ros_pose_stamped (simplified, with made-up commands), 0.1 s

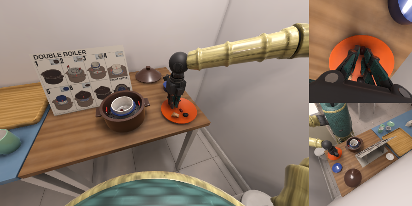R 584 -110 25, 0 0 -100, 33 -94 0, 15. Head -1 44. Camera 132 -2 464, 72 -1 -69, -1 -100 0
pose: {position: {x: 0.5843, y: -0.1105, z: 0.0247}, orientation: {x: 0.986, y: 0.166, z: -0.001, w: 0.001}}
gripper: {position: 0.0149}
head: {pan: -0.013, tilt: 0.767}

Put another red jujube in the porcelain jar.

pose: {position: {x: 0.5834, y: -0.1098, z: 0.0354}, orientation: {x: 0.986, y: 0.166, z: 0.000, w: 0.001}}
gripper: {position: 0.0109}
